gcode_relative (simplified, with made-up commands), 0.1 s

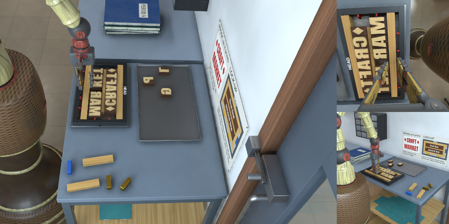R 381 34 69, 0 -3 -100, -100 -2 0, 29. Base. Camera 573 -1047 1197, 10 63 -77, 99 -5 9

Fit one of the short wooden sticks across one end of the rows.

G91 G1 X0.5 Y-10.4 Z0.6 A-0.1 B0.1 C0.5 S69.4
